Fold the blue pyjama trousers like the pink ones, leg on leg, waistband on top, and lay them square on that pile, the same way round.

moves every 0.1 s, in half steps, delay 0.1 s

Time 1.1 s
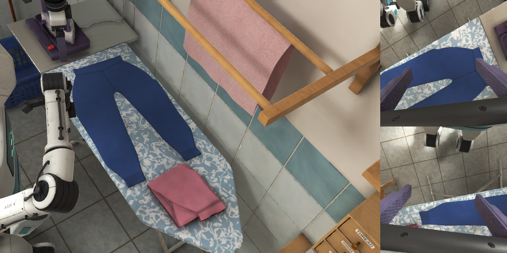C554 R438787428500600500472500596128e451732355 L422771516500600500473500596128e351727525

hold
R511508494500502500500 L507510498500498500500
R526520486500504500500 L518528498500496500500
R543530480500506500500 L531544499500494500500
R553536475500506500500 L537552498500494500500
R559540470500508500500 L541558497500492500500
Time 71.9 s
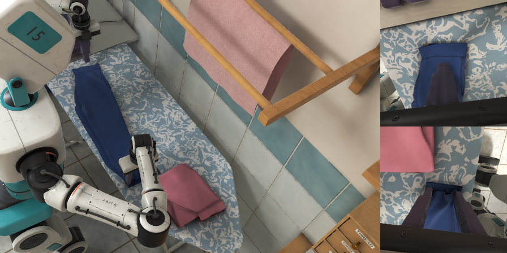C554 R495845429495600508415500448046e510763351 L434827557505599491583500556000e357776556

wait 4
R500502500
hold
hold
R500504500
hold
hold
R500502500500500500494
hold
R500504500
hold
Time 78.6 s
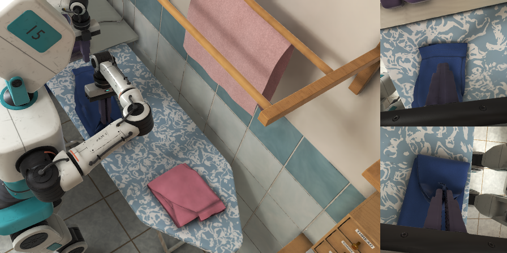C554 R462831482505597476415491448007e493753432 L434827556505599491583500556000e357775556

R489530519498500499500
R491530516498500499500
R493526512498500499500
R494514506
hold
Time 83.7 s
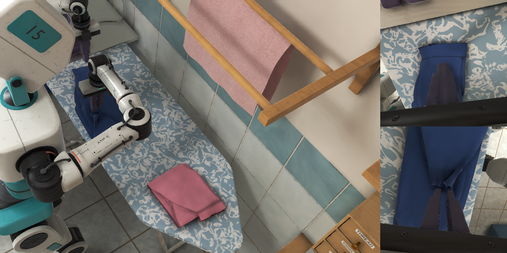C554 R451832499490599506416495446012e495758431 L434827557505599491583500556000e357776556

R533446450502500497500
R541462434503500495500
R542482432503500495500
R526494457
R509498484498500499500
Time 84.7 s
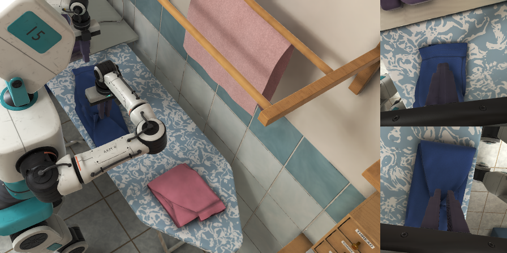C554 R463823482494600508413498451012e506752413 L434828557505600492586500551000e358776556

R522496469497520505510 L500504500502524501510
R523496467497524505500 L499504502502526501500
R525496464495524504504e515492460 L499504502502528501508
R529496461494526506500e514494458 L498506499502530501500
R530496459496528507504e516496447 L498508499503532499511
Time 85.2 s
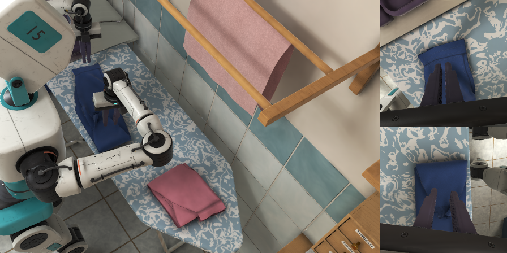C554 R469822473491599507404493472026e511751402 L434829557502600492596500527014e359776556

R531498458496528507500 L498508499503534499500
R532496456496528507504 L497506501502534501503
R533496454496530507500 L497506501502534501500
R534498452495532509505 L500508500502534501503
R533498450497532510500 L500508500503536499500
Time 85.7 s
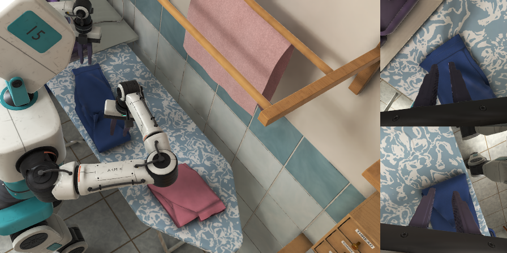C554 R478821460485599507401485500039e514752385 L433831557499600494600501494024e360777556

R534498451497532510503 L499508502503536499500
R534498451497532510500 L497508501503534499500
R534500452497532510504 L500510500501534498505
R535500453498532508500e491502433 L499510502501536498500
R535500453500532509503e487502429 L499510502503536499500
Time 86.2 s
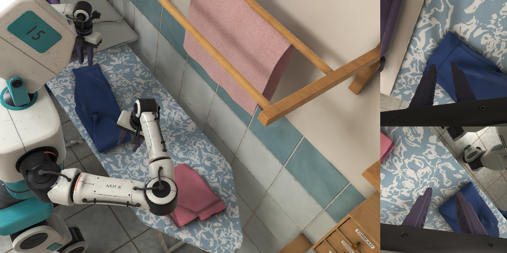C554 R488821447479597511408477531046e514754365 L433833557499600496592500460029e360777556

R534500452501532510500 L498510499503534499500
R534500455503530511503 L498510499501532498504
R532500458504530509500 L499510502501532498500
R531502460506530510503 L499510502503530499500
R530502459506528510500 L498510499503528499500
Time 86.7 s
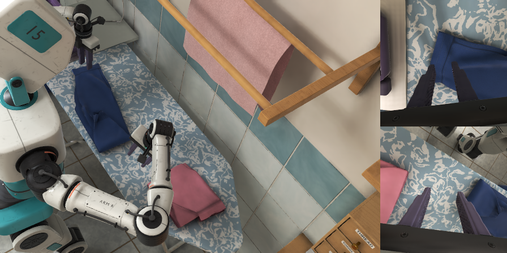C554 R497821435474594522424466555055e508758345 L433836557499600499575500434033e359778556

R530502462506528510500 L498510499500528500500
R528502465507526508500 L499508502500526500500
R527502467505524507503 L499508502501524498503
R525502468505522507500 L497508501501522498500
R523502471506522506500 L497508501501520498500
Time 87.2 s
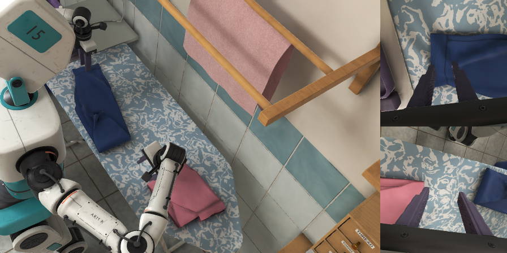C554 R505822425473590534443457570058e499761331 L432839557500600500556500417036e358778555

R521502475506518506500 L500508500501518498500
R518502480504514505500 L500506500500514500500
R510502490503510504500 L500504500500508500500
hold
hold
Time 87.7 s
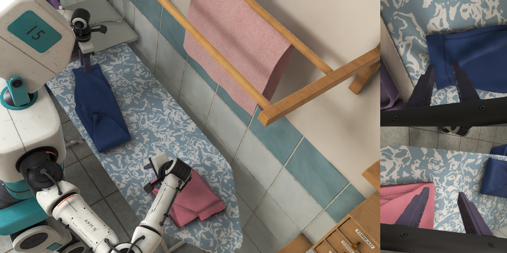C554 R509822421474588540453452574058e495762325 L432840557500600500547500412036e357778555

R500500500
L501500498
L501508498
L500518500
L500524500
L500522500
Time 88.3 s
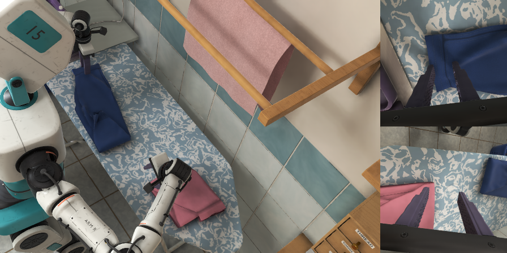C554 R509822421474588540453452574058e495762325 L432843557500600500547500412036e357778555

L500512500
hold
hold
L498502499
L498504499
L500504500
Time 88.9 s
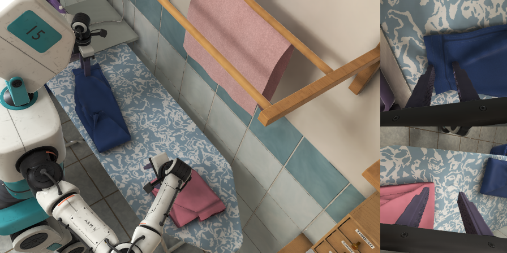C554 R509822421474588540453452574058e495762325 L432845557500600500547500412036e357779555

L500504500
hold
L500506500
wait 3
L498506499
L499506497499500502496
L502506497
L503506495500500500490
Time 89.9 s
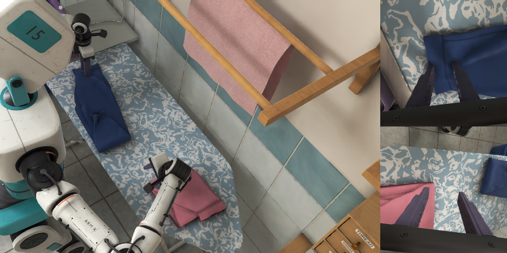C554 R509822420474588540453452574058e495762325 L432845557500600500547501412037e358779555

L502506492
L502508492500500500490
L502508492
L502506492497502501493
L503506490
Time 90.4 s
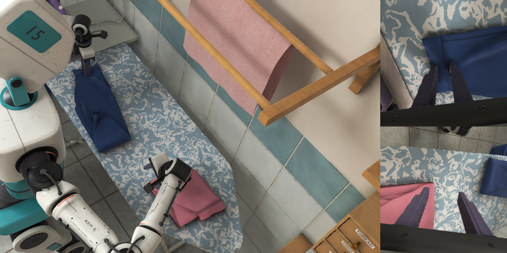C554 R509822420474588540453452574058e495762325 L433845556500600501547501412018e358779555

L504508493498500499495
L505508491
L503508490497500501495
L503508490
L504506493500500500495
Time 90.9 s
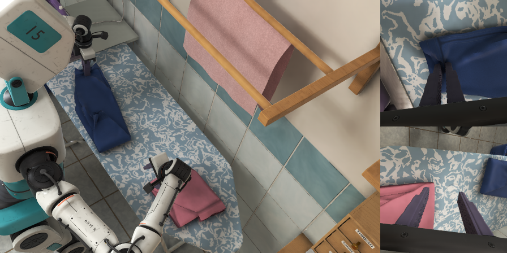C554 R509822420474588540453452574058e495762325 L434845555500600501547501412010e359780555

L504508493498502499495
hold
L501506494497500501500
hold
L502508497
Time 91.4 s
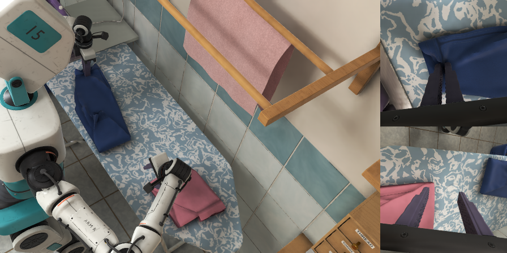C554 R509822420474588540453452574058e495762325 L434845554500600501547501412007e359780555

hold
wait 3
L507492488
L512474479498500499500
L513460477
L516452475498498499500
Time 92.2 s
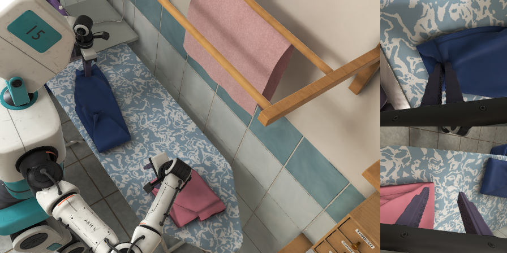C554 R509822421474588540453452574058e495762325 L435841551500600500547500412007e361780555

L519448470
L521446466500498500500
L524444461
L527442460502498501500e551480508
L528442458503498502500e555468508
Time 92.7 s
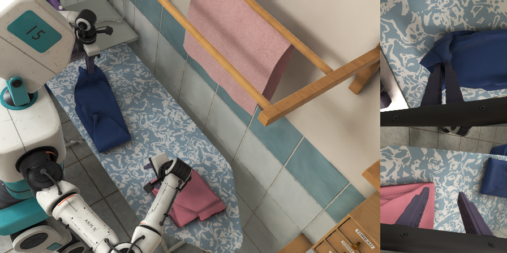C554 R509822421474588540453452574058e495762325 L441827542500600500549500413007e372778557

L527444456504498505500e558460507
L528452454504498505500e563456503
L530456455505496503500e560456499
L528464454505496503500e558456495
L528472454505498503500e557452493
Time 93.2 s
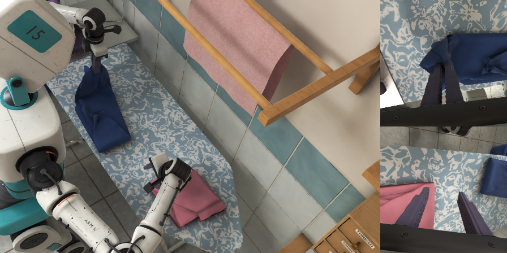C554 R509822421474588540453452574058e495762325 L449812530497600505551506414007e389767557

Re499498502 L526476457507498504500e556456486
L524480461507496504500e552460485
L522486464504498505500e545462484
L518490471504498505500e538468485
L511494484503498502500e522476489
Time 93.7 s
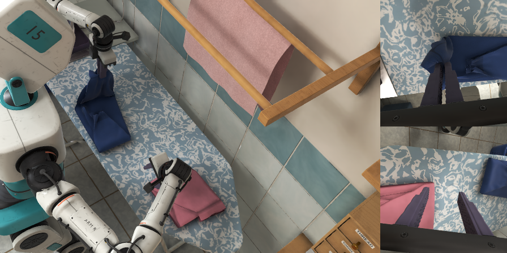C554 R509822421474588540453452574058e495761325 L456807519493599511553513416007e402756554

Le506492497
hold
R500500500
L500500500
hold
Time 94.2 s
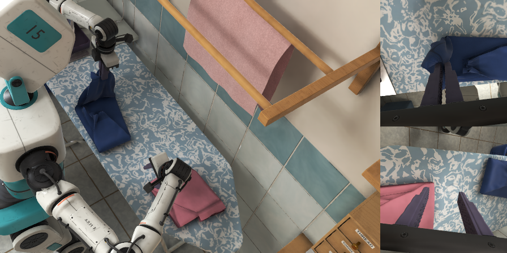C554 R509822420474588540453452574058e495761325 L457807517492599512553514416007e403755553

hold
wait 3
L507500488503500502500e517484491
L515500477507500504500e534466480
L521500471509500505500e542462473
L523502467510498506500e547464469
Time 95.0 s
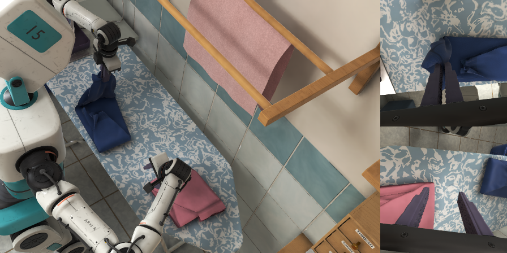C554 R509822420474588540453452574058e495761325 L460807513490598516553519417007e409749550

L523502463510498506500e555462459
L525504459510500506500e552460456
L526510457510500506500e554460448
L528516458512498507500e555458439
L528524458512498507500e555468434
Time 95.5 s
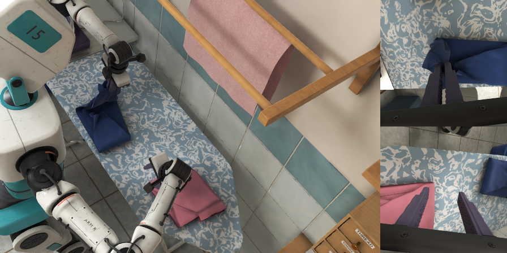C554 R509822421474588540453452574058e495761325 L467809502483595526552531421007e424738536

L527532456510498506500e555494439
L526538457510498506500
L525540459510498506500
L524540461509498505500
L522540464509498505500
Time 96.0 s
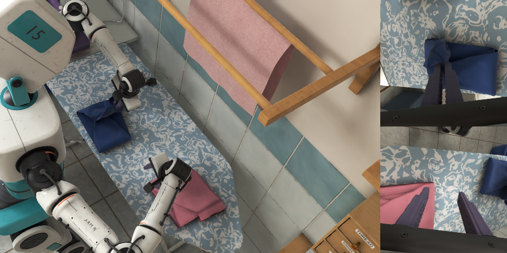C554 R509822420474588540453452574058e495761325 L474819491476590535551543425007e439741519

L520540468509498505500
L519540470507498504500
L518538471507498504500
L516536475505500503500
L513534480505500503500
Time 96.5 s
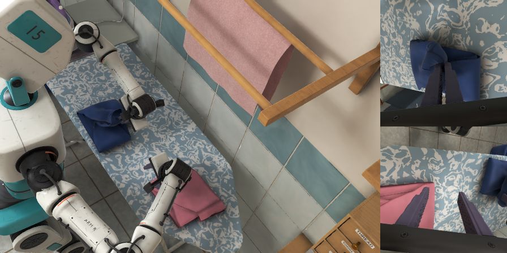C554 R509822420474588540453452574058e495761325 L479830482471586541550550430007e448750505

L511528485
L506516490502500501500
hold
hold
hold
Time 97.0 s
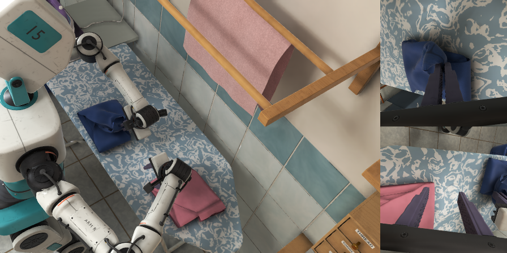C554 R509822420474588540453452574058e495761325 L481834480469585543550553431007e450754501

hold
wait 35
L507502495499498497500
L513504489496498495512
L508504490
L503502495497500498524
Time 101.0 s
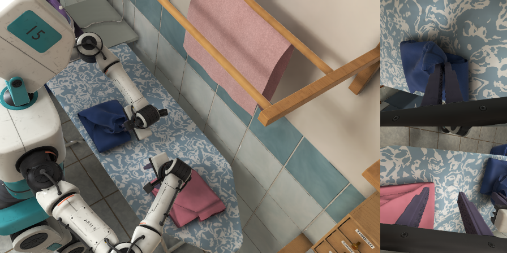C554 R509822420474588540453452574058e495761325 L483835479471587541551550430007e450754500

L502500497497500498500
L501500498497500498500
L502500497497500498500
L505502496496500495500
L509504489494500494500
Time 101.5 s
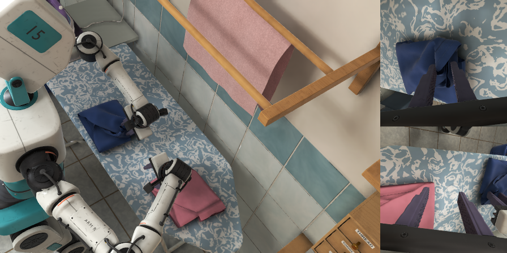C554 R509822420474588540453452574058e495761325 L483835478473588538552547429031e449753502

L511508484491500495500
L516510479490500494500
L518510476489500491500
L519508474487500490500
L519506474487500490500
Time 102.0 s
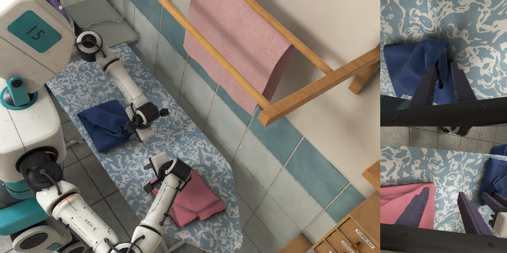C554 R509822420474588540453452574058e495761325 L487837473479593530555537425031e449754503

L519506474487500490500
L517504473487500490500
L518504471487500490500
L518502471487500490500
L515492477489500491500
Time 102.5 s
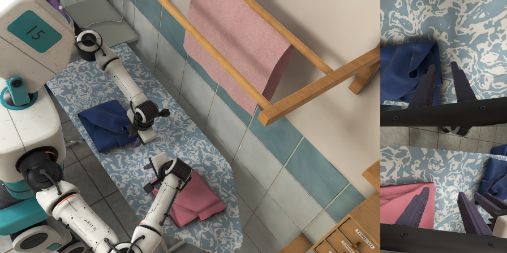C554 R509822420474588540453452574058e495761325 L492838465487598518558522421031e449755504

L511478481489500491500
L505458491489500491500
L498442503490500492500
L489438516490500494500
L484444525490500494500
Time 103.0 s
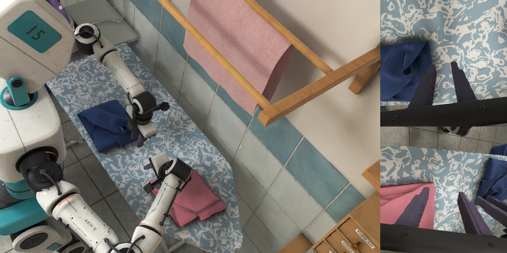C554 R509822420474588540453452574058e495761325 L494828463495600508559509420031e445749513

L488468521493500496500
hold
hold
L501500498
L499500502500500500495
